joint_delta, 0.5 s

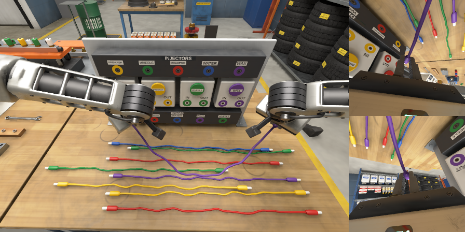R joints 98 57 -117 121 -130 88 -59, 445 -325 186, 39 -47 -79, 77 63 0, 13. L joints 92 28 -109 114 -127 95 -46, 458 146 184, 49 36 -79, -67 74 -8, 13. Torso joints 479. Base. Head 0 46. Camera 121 0 553, 70 0 -72, 0 -100 0

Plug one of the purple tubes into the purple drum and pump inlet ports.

R551590492582465408281487 L504372530471478443428487 B500500500
